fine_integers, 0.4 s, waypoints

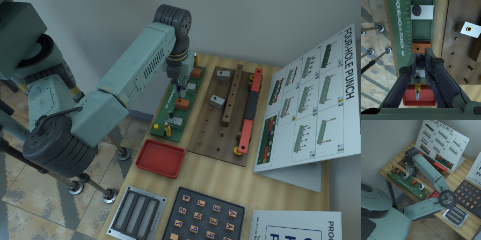R 605 79 119, 0 0 -100, 99 -14 0, 14. Base. Camera 729 -376 687, -15 50 -85, 98 18 -7
60514,7934,11927,-23660,-20641,-69,1365,0,0,0

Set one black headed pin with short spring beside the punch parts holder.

75425,4193,12593,-23656,-20632,-56,0,-4,-18,-1
